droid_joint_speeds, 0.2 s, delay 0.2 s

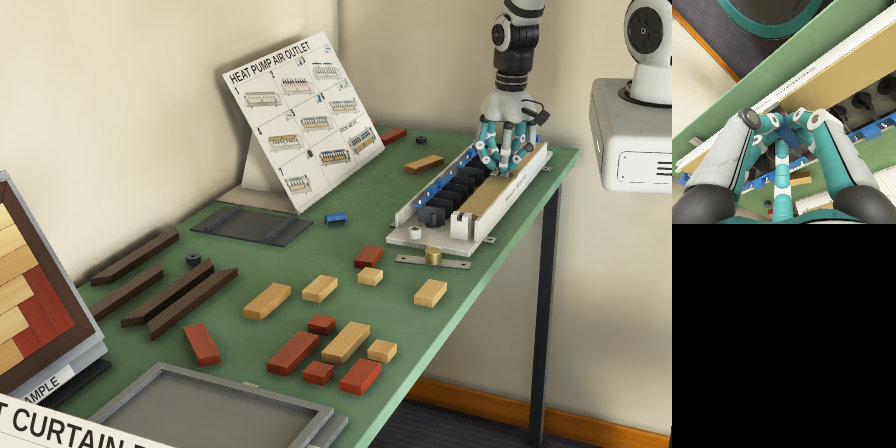R joints 52 29 132 5 18 -42, 304 -300 81, 4 -1 -100, 96 -26 4, 24, tips 0 -15 146, 16 -3 147, 15 16 146, -15 16 146, -15 -3 146. Torso joints 741. Base. Camera 283 1420 688, 19 -90 -40, -98 -19 -3

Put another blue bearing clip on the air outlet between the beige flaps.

[0.12, -0.02, 0.15, 1.47, -0.21, -1.57, 0.95, 0.000, 0.000, 0.000, 0.000, 0.000, 0.000, 0.000, 0.000, 0.000, 0.000, 0.000, 0.000, 0.000, 0.000, 0.000, 0.000, 0.000, 0.000, 0.00]
